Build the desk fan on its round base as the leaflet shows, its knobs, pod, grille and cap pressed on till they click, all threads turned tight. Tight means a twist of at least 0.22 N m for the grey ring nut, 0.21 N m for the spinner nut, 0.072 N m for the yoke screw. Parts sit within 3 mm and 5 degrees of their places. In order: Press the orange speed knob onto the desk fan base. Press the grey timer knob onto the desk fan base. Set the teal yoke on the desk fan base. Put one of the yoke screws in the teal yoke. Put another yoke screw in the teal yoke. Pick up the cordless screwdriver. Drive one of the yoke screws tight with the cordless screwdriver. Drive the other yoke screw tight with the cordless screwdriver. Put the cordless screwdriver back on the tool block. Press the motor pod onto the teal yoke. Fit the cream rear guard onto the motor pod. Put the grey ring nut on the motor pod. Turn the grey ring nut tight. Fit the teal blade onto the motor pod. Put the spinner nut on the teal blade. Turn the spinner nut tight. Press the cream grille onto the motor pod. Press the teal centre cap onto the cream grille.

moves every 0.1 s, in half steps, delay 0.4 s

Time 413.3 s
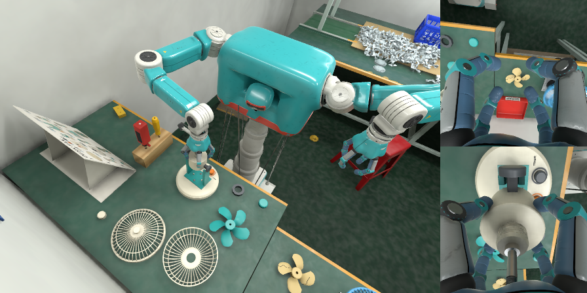C551 R497678382499600500599501511065t500460623i538500623m500538623r460500623e450617436 L614629350500600500595500531044t500529623i529500623m500471623r471500623e682582376

R502502504
R501508502
R501510502
R502516504
R501522502
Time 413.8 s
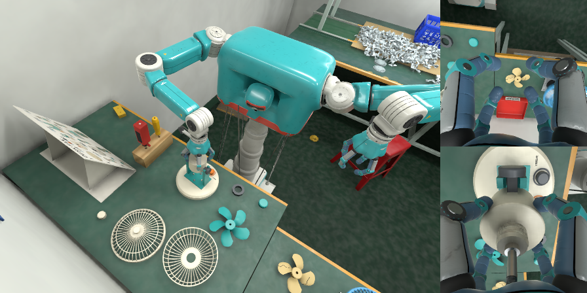C551 R497681382499600500599501511065t500460623i538500623m500538623r460500623e450618437 L614629350500600500595500531044t500529623i529500623m500471623r471500623e682582376

R501526502t500517496i476500493m499477494r525500493
hold
R502524504i475500493m500476494
hold
hold
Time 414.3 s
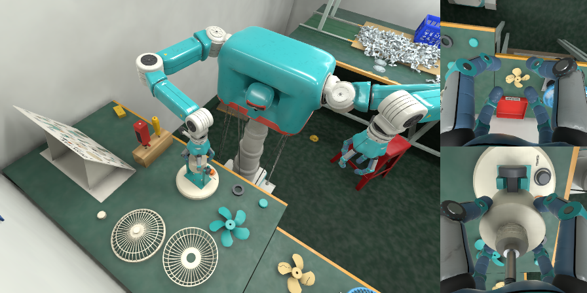C551 R497681382499600499599502511065t500460623i538500622m500538622r460500622e450619436 L615629350500600500595500531044t500529623i529500623m500471623r471500623e682582376

R502514504
R502504504
R502496504
R502490504
R502490504
R503490503
hold
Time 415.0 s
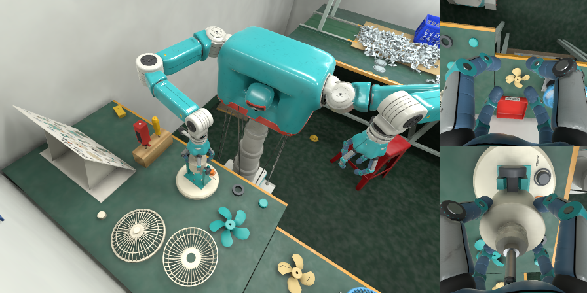C551 R497681382499600500599501511065t500460623i538500622m500538622r460500623e450619437 L614629350500600500595500531044t500529623i529500623m500471623r471500623e682582376

hold
R501494502t500509498i487500497m500487497r514500497
R501496502t500499500i499500500m500499500r501500500
Rt500498500i501500500m500501500r498500500
Rt500497500i503500500m500502500r497500500
R501498502t500497500i503500500m500503500r497500500
R501496502t500493500i509500500m500509500r493500500
R501482502t500492500i511500500m500511500r491500500
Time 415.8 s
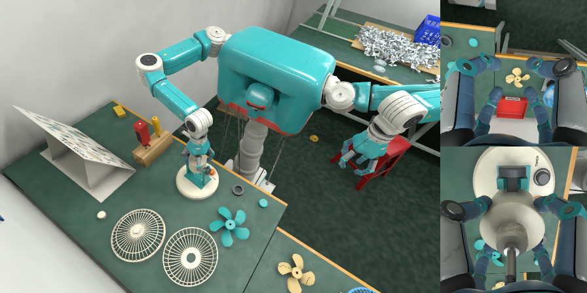C551 R497681382499600500599501511070t500457623i540500623m500540623r457500623e450619437 L614629350500600500595500531044t500529623i529500623m500471623r471500623e682582376

R501464502i509500500r493500500
R501442502m500505500
R501426502500502500500e498454501
R498410501500510500500
R488402503500520500500
R453428507501538497500
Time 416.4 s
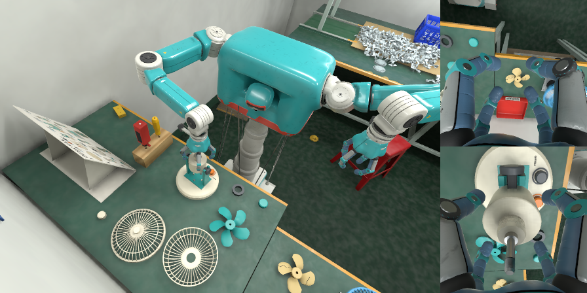C551 R497674383499600500599501511089t500449623i551500623m500551623r449500623e449615437 L614629350500600500595500531044t500529623i529500623m500471623r471500623e682582376

R415464510501554497500
R394488512501560497500
R392498512500560500500
R400504514498558501500e469496550
R408508513498552501500
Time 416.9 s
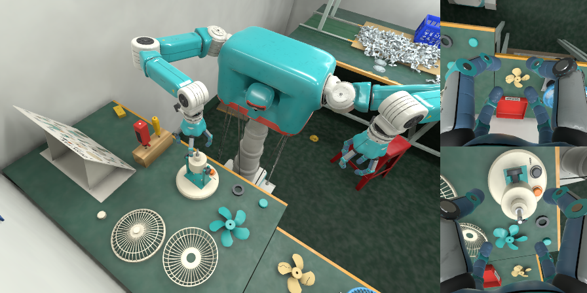C551 R487655384500600501599500484089t500449623i552500623m500551623r449500623e445605443 L615629350500600500595500531044t500529623i529500623m500471623r471500623e682582376

R428508509498542501500
R450506506500530500500
R476502504500516500500
hold
hold
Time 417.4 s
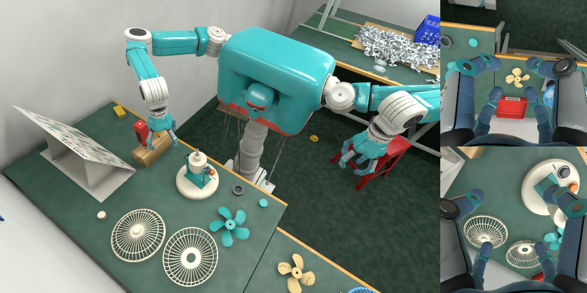C551 R462656386500600500578500438089t500449623i552500623m500551623r449500623e437605455 L614629350500600500595500531044t500529623i529500623m500471623r471500623e682583376

hold
L501496502
R503486501e499510498 L501488502e501486502
R501470502e498512496 L501470502e501468502
R501456502e500504496 L501456502e500460500
R501450502e502498495 L501448502e500462496
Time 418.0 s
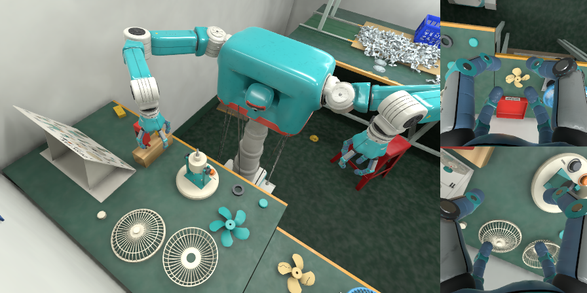C551 R458657387500600500574500433089t500449623i552500623m500551623r449500623e437605456 L614629350500600500595500531044t500529623i529500623m500471623r471500623e682583376

R500448500e504492494 L501448502e500462496
R500456500e504490494 L500456500e499460498
R501470502e503494497 L500470500e501460502
R501486502e503506497 Le501474502
Re502510499
